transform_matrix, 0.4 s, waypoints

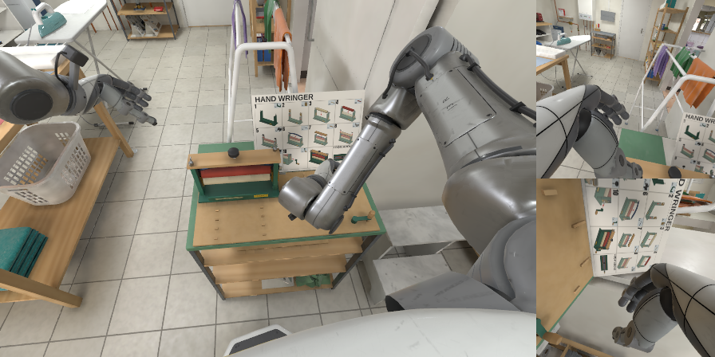R 464 -370 189, -19 -86 -48, 97 -23 2, 32, tips 15 27 134, 25 75 135, 7 75 135, -11 43 71. L 655 107 420, 11 -66 -74, -98 -21 4, 72, tips 11 -7 134, 25 -95 135, 6 -95 135, -11 -95 131. Base. Head -17 52. Camera 129 -21 752, 59 -18 -79, -29 -96 0
right matrix: 0.124 0.974 -0.191 0.464 0.462 -0.227 -0.857 -0.370 -0.878 0.018 -0.478 0.189; gripper: 0.032; thumb: 0.015 0.027 0.134; index: 0.025 0.075 0.135; middle: 0.007 0.075 0.135; ring: -0.011 0.043 0.071
left matrix: 0.183 -0.977 0.109 0.655 -0.723 -0.209 -0.659 0.107 0.666 0.041 -0.744 0.420; gripper: 0.072; thumb: 0.011 -0.007 0.134; index: 0.025 -0.095 0.135; middle: 0.006 -0.095 0.135; ring: -0.011 -0.095 0.131
base: 0.000 0.000 0.000
head: -0.299 0.902

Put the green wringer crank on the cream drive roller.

right matrix: 0.049 0.980 -0.195 0.415 0.238 -0.201 -0.950 -0.441 -0.970 0.000 -0.243 0.087; gripper: 0.034; thumb: 0.014 0.026 0.134; index: 0.025 0.076 0.135
left matrix: -0.161 -0.984 -0.078 0.689 -0.883 0.179 -0.435 0.033 0.442 -0.001 -0.897 0.294
